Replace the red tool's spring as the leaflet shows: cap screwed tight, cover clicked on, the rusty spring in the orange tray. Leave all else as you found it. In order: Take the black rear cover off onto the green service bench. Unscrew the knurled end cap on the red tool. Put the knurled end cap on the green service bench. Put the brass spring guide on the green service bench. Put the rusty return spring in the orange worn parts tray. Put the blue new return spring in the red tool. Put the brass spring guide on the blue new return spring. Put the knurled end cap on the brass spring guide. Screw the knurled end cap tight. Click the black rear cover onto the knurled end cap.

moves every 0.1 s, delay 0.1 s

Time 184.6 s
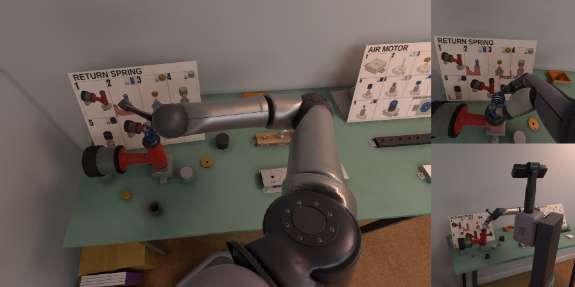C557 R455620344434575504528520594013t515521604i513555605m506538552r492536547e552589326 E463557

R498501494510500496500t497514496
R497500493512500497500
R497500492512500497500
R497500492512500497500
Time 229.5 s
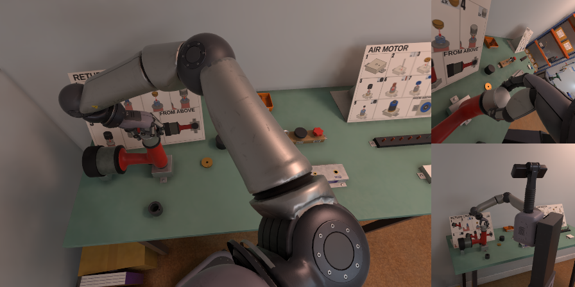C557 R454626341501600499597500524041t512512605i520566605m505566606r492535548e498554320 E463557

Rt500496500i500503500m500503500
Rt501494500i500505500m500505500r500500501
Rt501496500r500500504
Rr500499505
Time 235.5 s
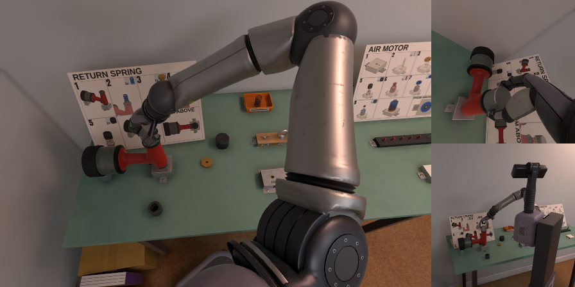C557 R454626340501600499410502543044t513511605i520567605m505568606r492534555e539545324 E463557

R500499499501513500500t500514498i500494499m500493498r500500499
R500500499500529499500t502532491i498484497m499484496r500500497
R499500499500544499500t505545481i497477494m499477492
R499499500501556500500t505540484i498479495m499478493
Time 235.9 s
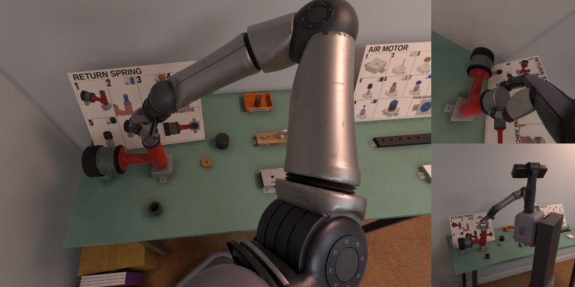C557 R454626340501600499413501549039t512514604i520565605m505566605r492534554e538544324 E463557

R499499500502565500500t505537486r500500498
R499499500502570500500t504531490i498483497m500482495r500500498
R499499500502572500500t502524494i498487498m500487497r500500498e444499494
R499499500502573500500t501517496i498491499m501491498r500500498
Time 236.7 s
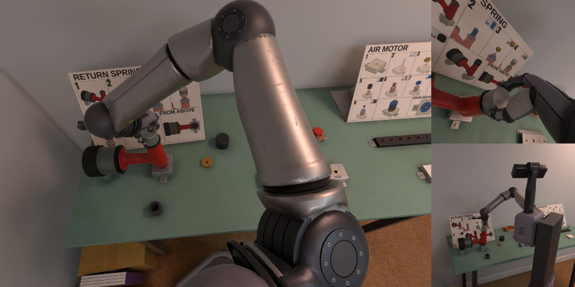C557 R454626341500600499544501590040t512512605i520564605m505565605r492534549e509544321 E463557

R499499498500564499500t503508499m500496499r500501500
R499499498500555500500t501505500i500498500m500497500
R499499498500543500500t500500501i500499500m500499500r500499500
R499499498500530500500t500498500i500501500m500501500r500499500
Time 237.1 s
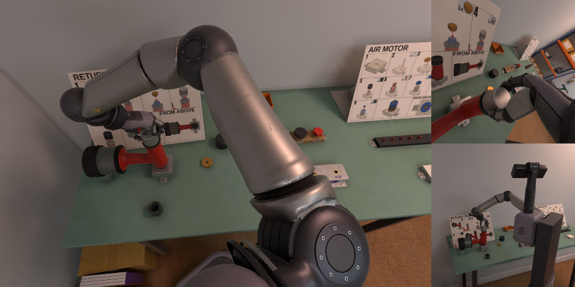C557 R454626341501600499593500536041t512512604i520565606m505566606r492535548e498551319 E463557

R500500498500517499500t500497500i500502500m500502500
Rt500496500i500503500m500503500
Rt500494500i500507500m500505500r500500502
Rt501496500r500499504
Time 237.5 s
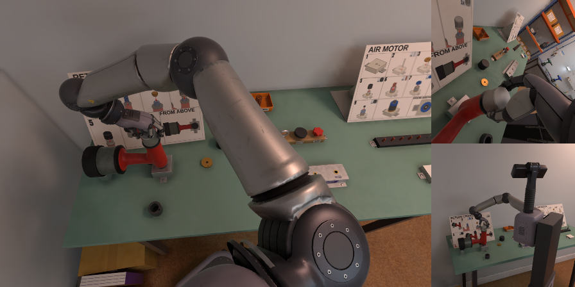C557 R454626340501600499600499510046t512509605i521568606m505568606r492534548e496555319 E463557

R500499499i499503499m500502499r500499505
R500499499500498501500t501500500r500500505
R500499499500486501500
R500499499500470501500
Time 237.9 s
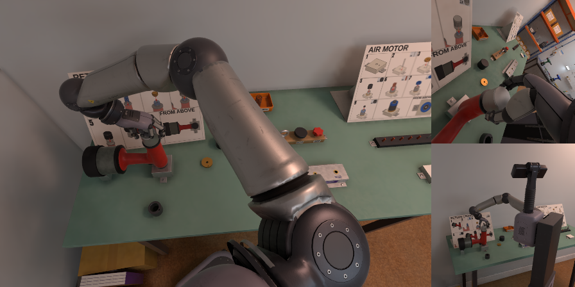C557 R454626340501600499600499510054t512506605i520572605m505572605r492533553e496555319 E463557

R500499499500454500500
R500498499500442500500r500500501
R500499499500436500500
R500499498500434501500
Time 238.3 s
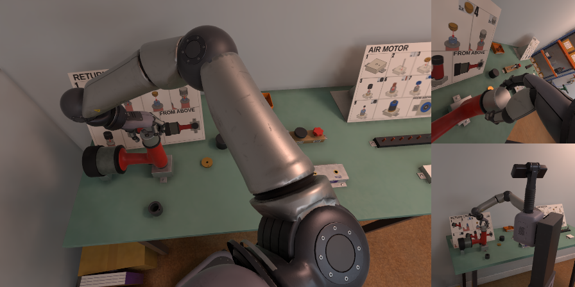C557 R454626341501600499586500551053t513506605i520572605m505572605r492534555e500550320 E463557

R500499498500433501500
R500499498499433501500
R500499498499433500500
R500499498500433500500
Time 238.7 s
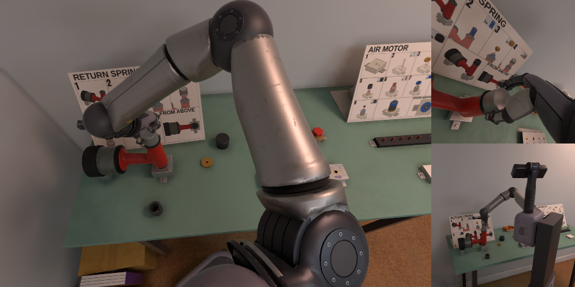C557 R454626341500600499527501596053t513506605i520572605m505572605r492534556e512543321 E463557

R500499498500433501500
R500499497500433501500t500502499i500496500m500497500e555508507
R500499498500438501500t500509499i500494500m500495500
R500499499500445501500t500504500
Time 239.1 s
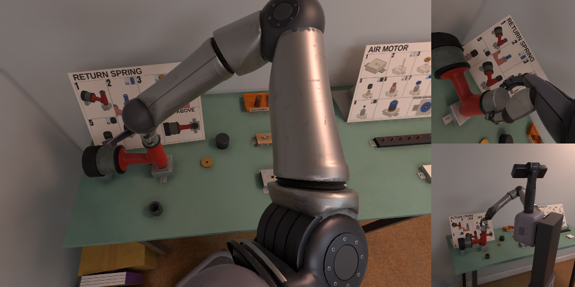C557 R454626341501600499453502588052t513507605i520572605m505571605r492534556e529542324 E463557

R500499500500463501500t500505500i500495500m500495500
Rt500505500i500497500m500498500
R499498499500500501500t502524495i499488499m500490498r500500498
R499499499500515500500t503540486i498481496m499482494
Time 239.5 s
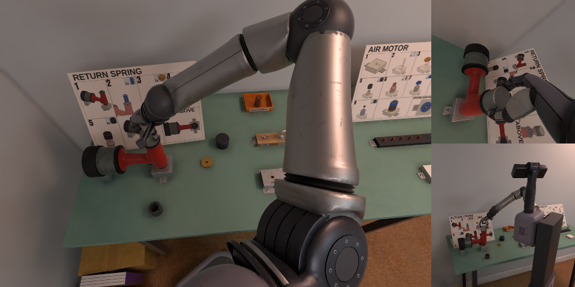C557 R454626340501600499417501556042t513512604i520566605m505566605r492534556e537543323 E463557

R499499499500535500500t504544481i498478494m499479492r500500497
R499499500501553499500t505541483i498477494
R499499500501566499500t504536487i498480496m500482495r500500498e454497498
R499499500502571499500t503529491i498484497m501486496r500500498
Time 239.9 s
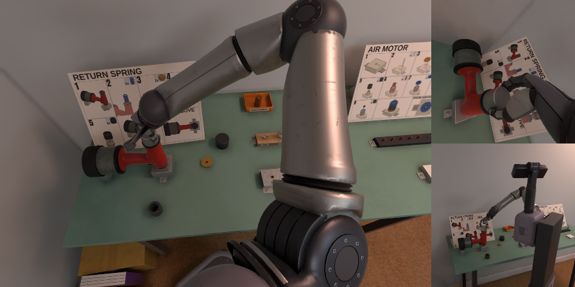C557 R454626340501600498438502578038t512515604i520565605m504565605r492534553e533543324 E463557

R499499500502573500500t502521495i499489498m501490498r500500498
R500499500502573499500t502516497i499492499m501493499r500500498
R499499499501573499500t501512498i499494499m500495499r500500498
R499499499501573499500t502510499i499496500m500497500r500500498
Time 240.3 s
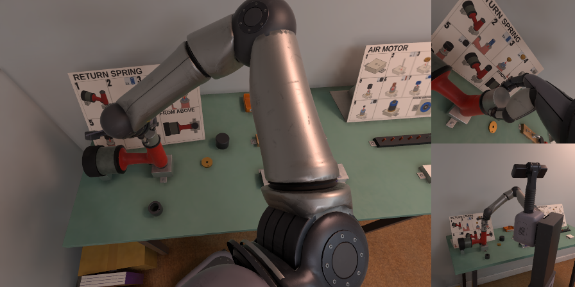C557 R454626341500600499514501599039t512513605i521564605m505565605r492534550e515543322 E463557

R499499498501568499500t502508499i499498499m500498499r500501498
R500499498501562499500t502506500i499498500r500501499
R500499498500550500500t501502500i500499500m500499500r500500501
R500499498500538500500t500499500i500499500m500499500
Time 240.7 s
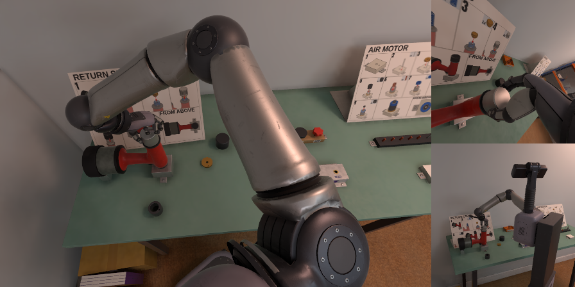C557 R454626341501600500580500560041t511512604i520565605m505566605r492535548e501549320 E463557

R499499498500523500500t500498500i500501500m500501500
Rt500497500i500503500m500502500
R499499498500504500500t500496500i500504500m500504500
Rt501495500i500506500m500506500r500499502
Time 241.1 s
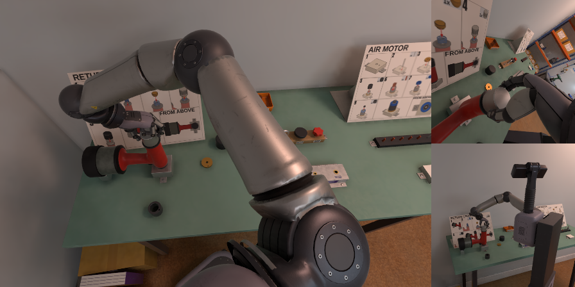C557 R454626340501600499595500530045t511510605i520567605m505568606r492534549e498552319 E463557

Ri500504500m500504500r500499504
Rt501498500r500500505
R501500499500493500500t501500500
R500500499500479500500
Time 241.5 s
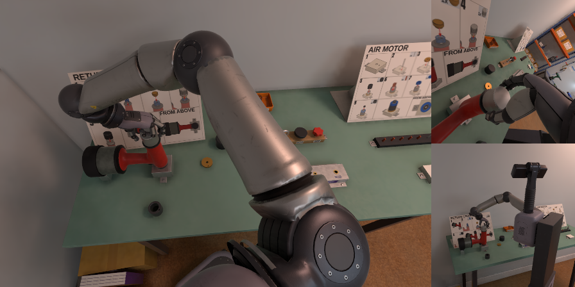C557 R454626340501600499596500529054t512506605i521572605m505572606r492533553e497552319 E463557

R500499499500462500500i499500500
R500499499500447501500r500500501
R500499499500439501500
R501499499500435501500
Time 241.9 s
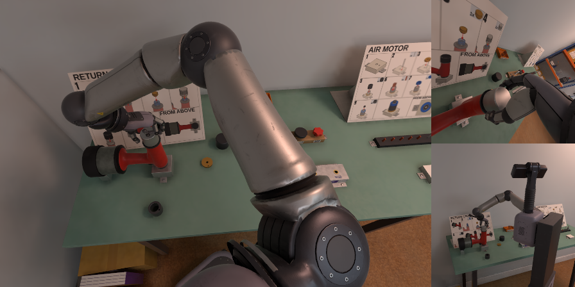C557 R454626341501600499580500560054t513506605i520572605m505572606r492534555e501549320 E463557

R500499498500433500500
R500499498500433500500
R500499497499433500500e553495509
R500499498499433501500
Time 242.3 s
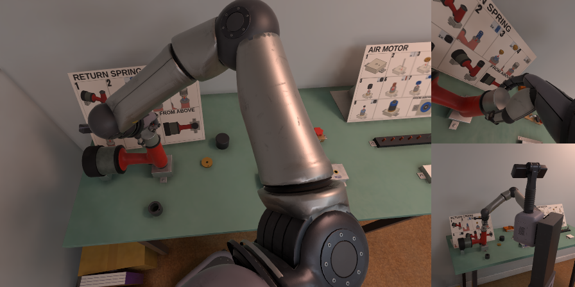C557 R454626341501600499517500598054t513506605i520572605m505572606r492534556e514543322 E463557

R500499498499432501500
R500499498500432501500
R500498498500436501500t500505500i500496500m500495500
R500498499500445501500e526501499
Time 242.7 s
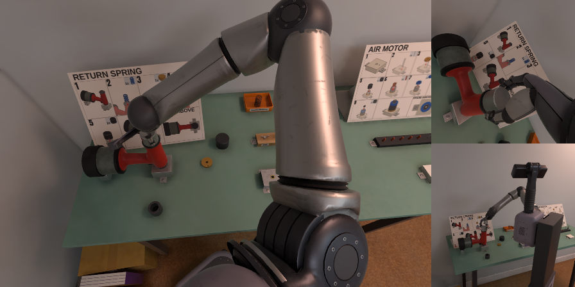C557 R454626340501600498444502583054t513506605i520572605m505572606r492534556e531543324 E463557

R499498500500455502500i500496500m500495500
R498498501501470502500t500504500i500495500m500494500
R498499500501486502500t500504500i500495500m500499500
R499499500501503500500t500501500i500499500m500499500
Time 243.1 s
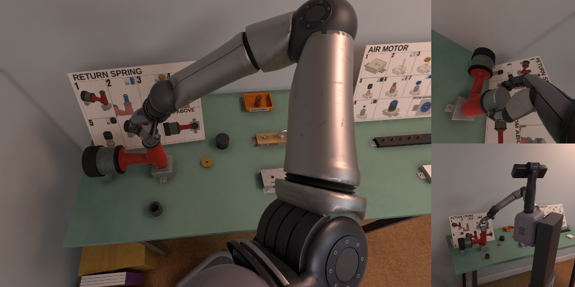C557 R454626340501600499409501541044t513511605i520567606m505567606r492534556e538543323 E463557

R500500499500517499500t501517497i500493499m500492497r500500499e497500500
R500500499500535499500t503535489i499484496m499483494r500500497e492503502
R499500499500552500500t505545481i498477494m499477491
R499499500501564500500t505539485i498480495m499480493
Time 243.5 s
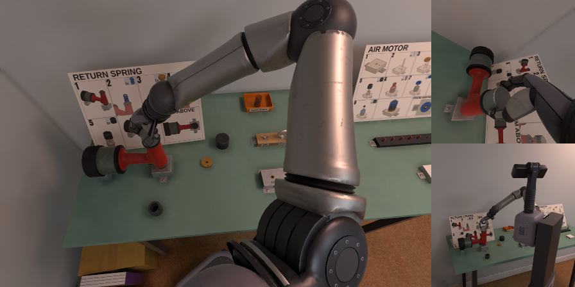C557 R454626340502600499415502552039t512514604i520565605m505565605r492534554e537543324 E463557

R499498500502570500500t504536487m500480494r500500498e454498499
R499498500502572500500t503530491i498484497m500484496r500500498
R499499500502573500500t502522495i498488498m501488497r500500498
R499499499502573499500t502516497i498492499m501492498r500500498
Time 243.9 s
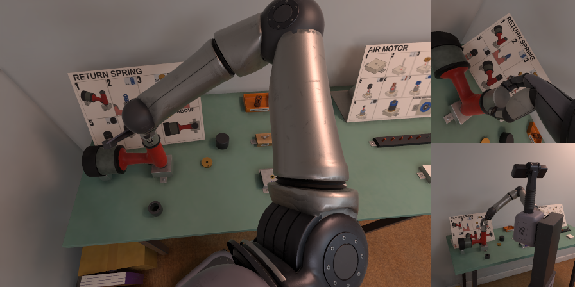C557 R454626341501600498473502596038t512514605i521564605m505564605r492534552e525543324 E463557

R499499499501573499500t502512498i498495499m501494499r500500498
R499499499501573499500t502510499i499496500m500496500r500500498
R499499498501573499500t502508499i499497499r500501498
R499499498501568499500i500497500m500496499
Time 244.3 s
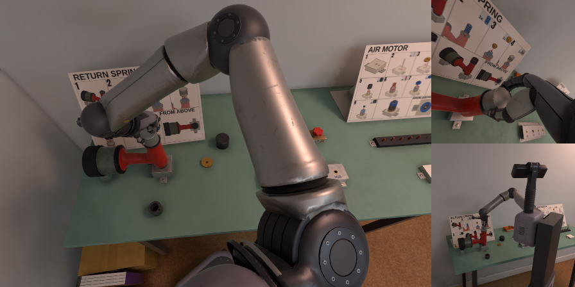C557 R454626341500600499552501585040t512512605i520565605m506565606r492534549e508546321 E463557

R499499498500561499500t502510499
R499499498500549499500t501504500i500498500m500498500r500500501
R499499498500538500500t500499500i499500500m499500500r500499501
R499499499500524500500t500497500i500501500m500501500
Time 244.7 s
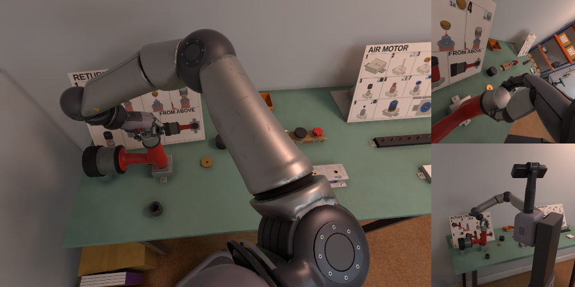C557 R454626341501600499595499530041t512512604i520566606m506566606r492535548e498553320 E463557

Rt500496500i500503500m500503500
Rt500495500i500504500m500504500
R500499498t501495500i500506500m500506499r500500503
Rt501497500i500504500m500504499r500500504
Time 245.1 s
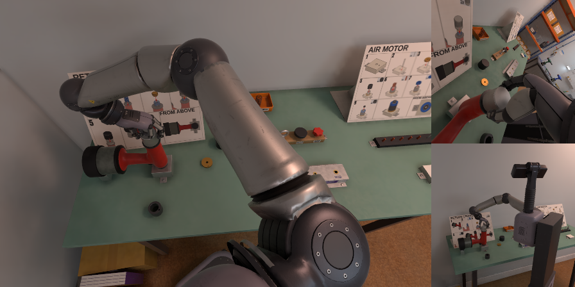C557 R454626341501600499600500509048t511508604i520569606m505569606r492534549e496555319 E463557

Rt501499500i500502500r500500505
R500499499500493500500
R500499499500478500500t500501500m500499500r500500502
R500499499500461500500r500500501
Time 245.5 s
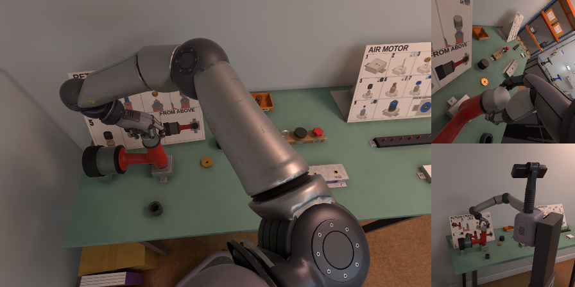C557 R454626340501600499599500511054t512506604i520572606m505573605r492534554e496555320 E463557

R500499499500447501500r500500501
R500499499500439501500
R500499498500435501500
R500499498500433500500
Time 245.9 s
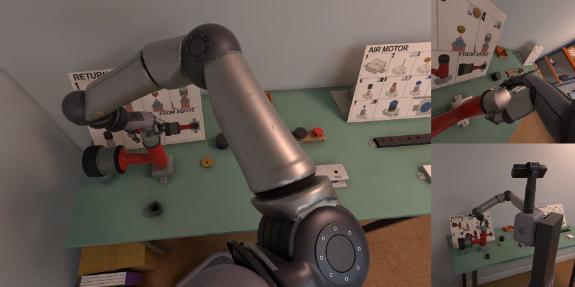C557 R454626341500600499581500559053t512506604i520572606m505572605r492534555e501549320 E463557

R500499498500433500500
R500499498499432500500
R500499498499433500500e554496510
R500499498499433501500
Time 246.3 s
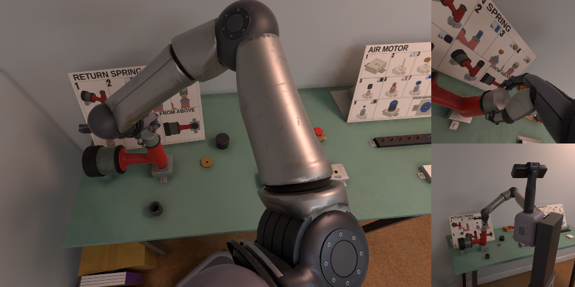C557 R454626341501600499518501598053t512507604i520572606m505572605r492534555e514543322 E463557

R500499498500433501500
R500499498500435501500t500507500i500493500m500492500
R500499498500440501500t500503500i500498500m500496500
R500499499500453501500t501518498i499492499m500492498r500500499
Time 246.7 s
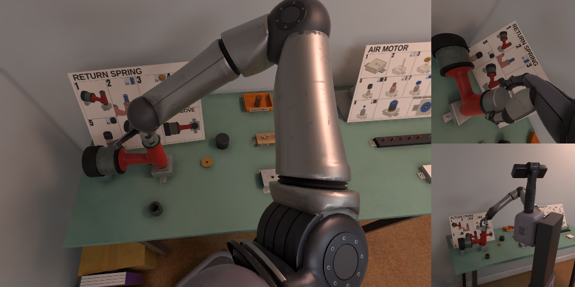C557 R453626340501600499445502583050t512508605i520571606m505570605r492534555e531544324 E463557

R499498500500472501500t500504500i500495500m500499500r499500500
R499499500501491501500t500498500i500495500
R499499500501506501500t500514498i500493499m500493499
R499500499500521500500t502533490i499486497m500484495r500500498
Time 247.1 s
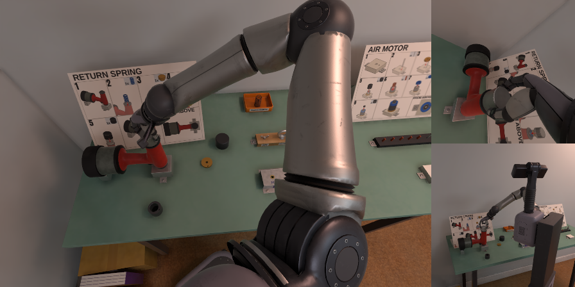C557 R453626340501600499416501555042t513511605i520566606m505567605r491534555e537544324 E463557

R500499499500538499500t505547479i498479494m499478492e482501502
R499499500500552499500r501500498
R499499500501560500500t505546478i497476493m499476491r500500498
R499499500502563500500t505544480i497477494r500500498
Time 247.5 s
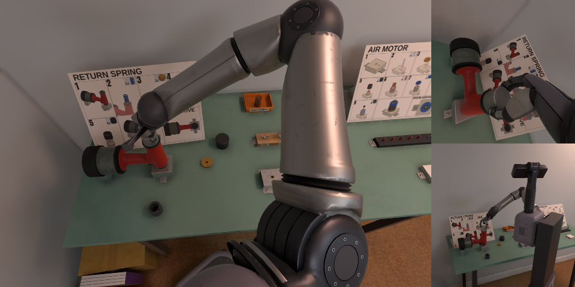C557 R454626340501600498440502580038t513515604i520565605m505565605r491534553e533544324 E463557

R500499500502563500500t504540483i498479495m500479493r500500498
R500499500501563499500t503535488i498483496m500483495r500500498
R500499500501563499500t502527493i498488498m500487497r500500498
R500499499501564499500t501519496i498492499m500491498r500501498
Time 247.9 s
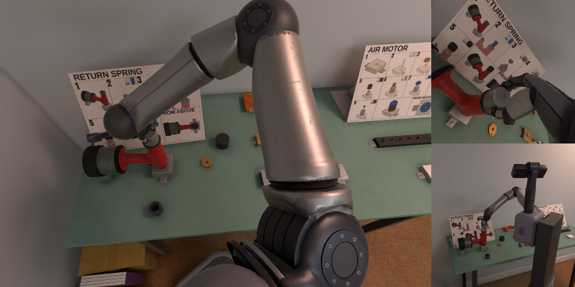C557 R454626341500600499507501600038t513514605i521564605m505565605r491534551e517543323 E463557

R500499499501564499500t501514497i499495499m500493498r500501498
R500499499501560499500t501512498i499496499m500494499r500501498
R500499498500554499500t502517497i499493499m500492498
R501499498500546499500t506528493i499488498m500486496r500501499
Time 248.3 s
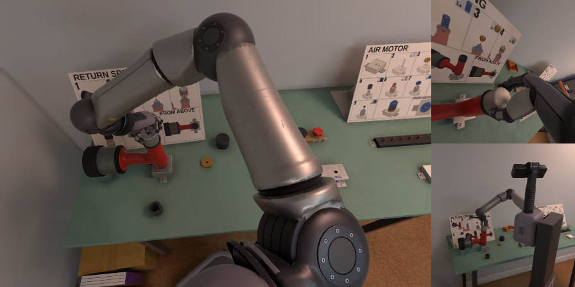C557 R454627341500600499571500570039t510513604i520565605m505566605r491535548e504548320 E463557

R501499497500539500500t509541484i498481495m499479492r500501500
R501499498501534500500t512546479i497477494m499475491
R500499498500529500500
R501499497500523500500t514542481i496479494m498476491r500500499
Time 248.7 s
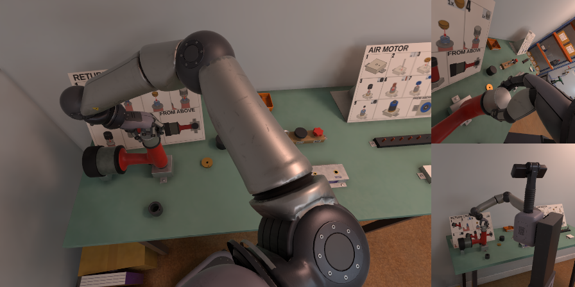C557 R454627341500600499596500529037t506515604i522563605m507566605r491536548e498553319 E463557

R500499497500514500500t515537485i495482495m497479493
Rt517530491i495486497m497483495
Rt519522495i495490498m497487497
Rt516516498i496493499m498490498
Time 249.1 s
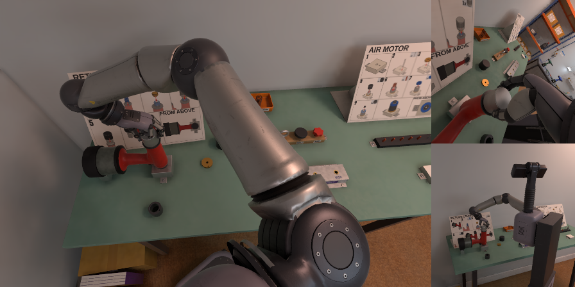C557 R454627340501600499599499511036t504516604i523563605m506566605r491536547e496555319 E463557

Rt513512498i496494499m498492498
Rt507509499i498495499m499494499
R499499501500499500500t501504500i499497500m501499500
R500499501500497500500t498500500i501499500m501502500
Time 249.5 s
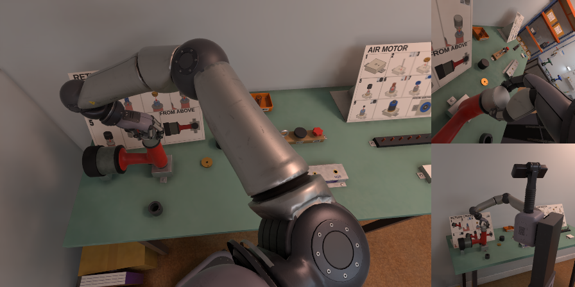C557 R454626340501600499599499510039t510514604i521566605m504565605r491536547e496555320 E463557

R500499500500496500500t499499500i501501500m501503500
Rt499498500i500502500m501504500
R500499500500498500500t500496500i500504500m500504500
Rt502488499i499510500m500510500r500499503
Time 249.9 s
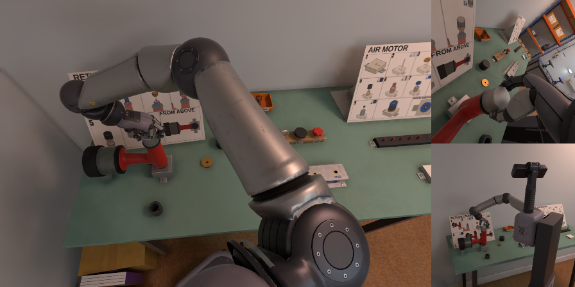C557 R454626340501600499599499513043t507512604i521567605m505568606r491536547e496555320 E463557

Rt504488500i499510500m500510500r500498505
Rt504493500i499505500m500505500r500498506
Rr500499505
Rt502501500r500500504
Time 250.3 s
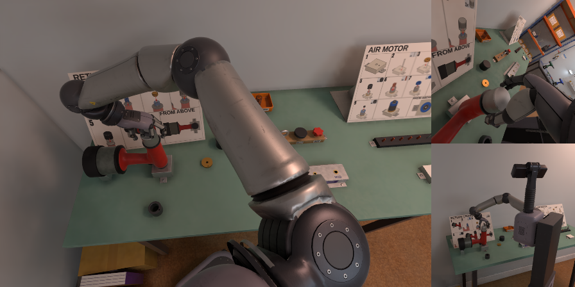C557 R454626341501600499599499514064t511501604i520577606m505578606r491534551e496555320 E463557

R500495498t501500500i500501499m500500499
R500485498
R500475498t500498500i500503500m500502500
R501469499e504481495
